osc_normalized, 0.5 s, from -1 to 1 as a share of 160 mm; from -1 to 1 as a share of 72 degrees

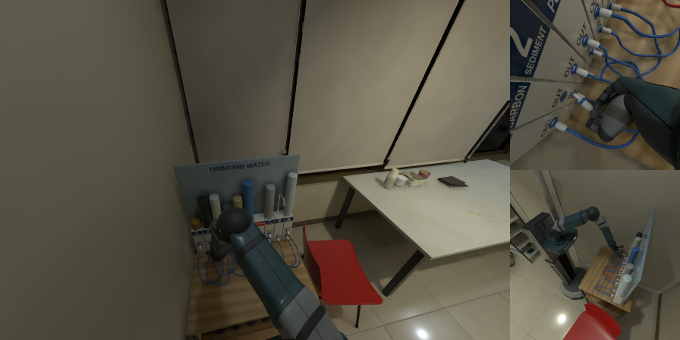R 599 304 884, 47 72 -51, 3 -60 -80, 0, tips 18 40 106, 19 55 108, 7 45 63. Camera 28 157 1775, 83 -16 -54, -19 -98 0

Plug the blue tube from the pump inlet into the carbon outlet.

[0.016, -0.005, -0.006, 0.001, -0.002, -0.003, 1.00, -0.007, -0.051, 0.032, -0.013, 0.050, 0.032, 0.000, 0.000, 0.015]
